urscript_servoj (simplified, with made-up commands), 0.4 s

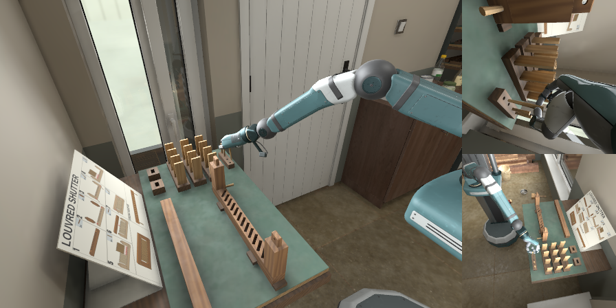R joints -34 62 68 -12 -59, 738 427 117, 75 -12 -65, 22 97 7, 0, tips 17 35 106, 20 54 108, 7 44 65. Torso joints 653. Base. Camera -108 751 649, 79 -31 -53, -40 -92 -5
servoj([-0.5890, 1.0870, 1.1942, -0.2075, -1.0380])
rq_move(255)
set_thumb([0.017, 0.035, 0.106])
set_index([0.020, 0.054, 0.108])
set_middle([0.007, 0.044, 0.065])
set_torso([0.653])
set_base([0.000, 0.000, 0.0000])

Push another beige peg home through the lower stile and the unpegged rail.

servoj([-0.6196, 0.9676, 1.4022, -0.2313, -0.7489])
set_thumb([0.018, 0.040, 0.104])
set_index([0.020, 0.049, 0.105])
set_middle([0.007, 0.045, 0.063])
set_base([0.000, 0.000, -0.0001])
